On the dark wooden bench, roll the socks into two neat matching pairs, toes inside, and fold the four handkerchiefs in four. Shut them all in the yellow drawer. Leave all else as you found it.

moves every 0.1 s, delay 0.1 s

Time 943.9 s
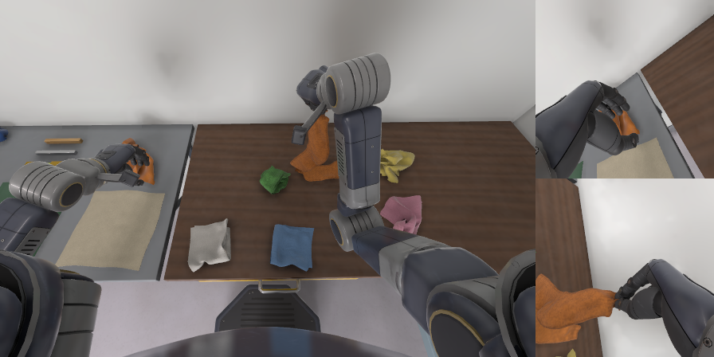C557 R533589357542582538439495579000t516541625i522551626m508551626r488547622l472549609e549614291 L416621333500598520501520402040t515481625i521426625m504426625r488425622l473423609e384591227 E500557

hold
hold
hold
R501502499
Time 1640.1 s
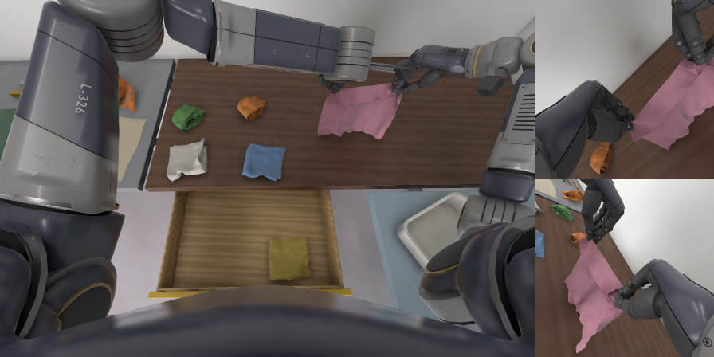C563 R581595365479596520431471566000t517542625i522549625m508552627r487547621l472549609e603597279 L541595366506598520477521405000t514460624i521449626m504454625r488453622l473451609e456527315 E500563

R493486510 L492486508503501499500e489503503
R493487510500501500500 L493488508503501499500
R494489509500501500500 L494489508503501499500
R495490508501502500500 L494490508502501500500
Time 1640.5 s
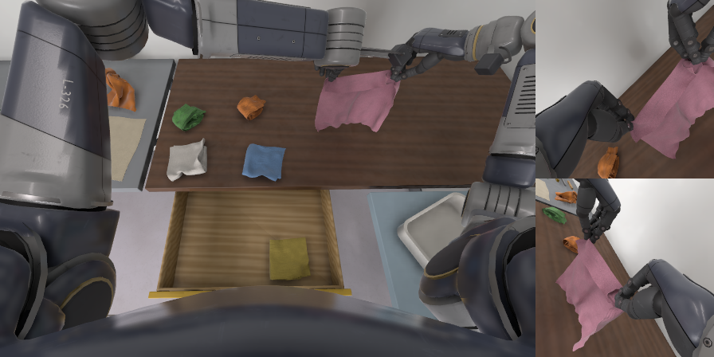C563 R578589370479596520432471568000t517542625i522549625m508552627r487547621l472549609e603593283 L538590370507597524475525407000t514460624i521449626m504454625r488453622l473451609e452527316 E500563

R495491507 L494491507502501500500
R495491507 L495492506502501499500
R495492507500501500500 L495493506502501499500
R495493506 L495493506
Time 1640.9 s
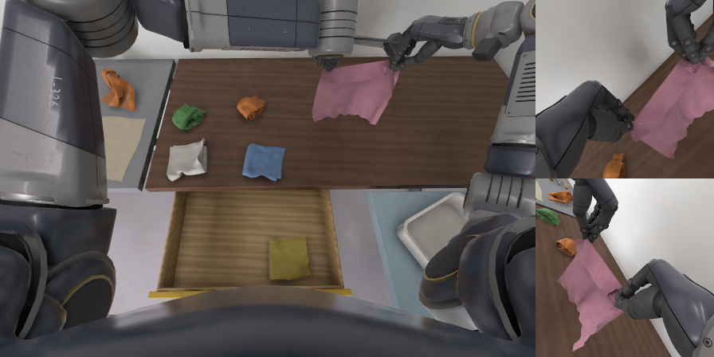C563 R577586374479595521433470568000t517542625i522549625m508552627r487547621l472549609e603590286 L536586374508596527473528408000t514460624i521449626m504454625r488453622l473451609e450526316 E500563

R496494505 L496493505501500500500
R497495505 L497494504502501499500
R497496503
hold
